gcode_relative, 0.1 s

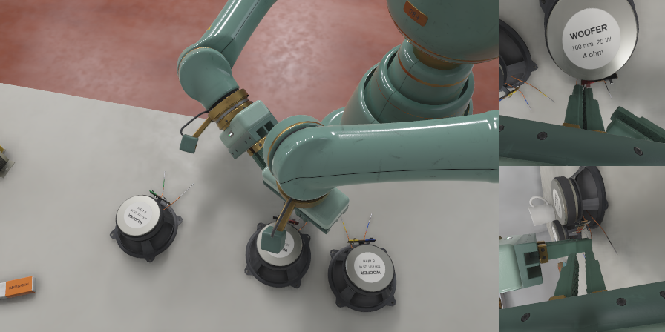R 572 164 55, -12 90 -41, 14 -40 -91, 11. L 566 214 29, -14 -4 -99, 26 -97 0, 2. Camera 760 391 631, -24 -42 -87, -85 53 -3

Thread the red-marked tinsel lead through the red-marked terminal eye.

T2 G91 G1 X0.5 Y-0.5 Z-0.3 A0.0 B0.0 C0.0 S5.7
